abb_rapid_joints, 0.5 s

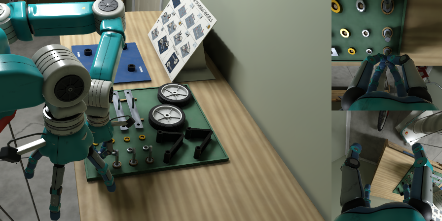R joints 134 57 -115 89 -46 83 130, 460 -211 1174, -1 0 -100, -7 100 0, 126, tips 0 -73 123, 72 0 123, 0 72 123, -72 0 123. L joints 91 43 -89 110 -89 74 66, 396 109 915, 0 0 -100, 95 -32 0, 5, tips 0 10 123, 9 0 123, 0 -8 123, -9 0 123. Torso joints 443. Base. Camera 666 -617 1677, -10 79 -61, 98 19 9
T_ROB_R: MoveAbsJ [134.4,57.1,-115.4,89.5,-45.9,83.3,129.8], vmax, fine, tool0;
T_ROB_R: g_MoveTo 126.1;
T_ROB_R: Set_thumb [0.0,-72.6,123.2];
T_ROB_R: Set_index [72.4,0.0,123.3];
T_ROB_R: Set_middle [0.0,72.4,123.3];
T_ROB_R: Set_ring [-72.4,0.0,123.3];
T_ROB_L: MoveAbsJ [90.6,43.3,-88.8,110.4,-88.7,74.0,65.9], vmax, fine, tool0;
T_ROB_L: g_MoveTo 5.0;
T_ROB_L: Set_thumb [0.0,10.1,122.8];
T_ROB_L: Set_index [8.8,0.0,122.9];
T_ROB_L: Set_middle [0.0,-8.3,122.5];
T_ROB_L: Set_ring [-9.3,0.0,123.4];
Set_torso [442.7];
Set_base [0.0,0.0,0.0];

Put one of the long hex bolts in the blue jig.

T_ROB_L: MoveAbsJ [94.0,45.3,-85.7,111.1,-83.8,77.3,64.9], vmax, fine, tool0;
T_ROB_L: g_MoveTo 0.0;
T_ROB_L: Set_thumb [0.0,1.1,117.5];
T_ROB_L: Set_index [-4.3,0.0,115.1];
T_ROB_L: Set_middle [0.0,3.7,115.5];
T_ROB_L: Set_ring [5.1,0.0,115.2];
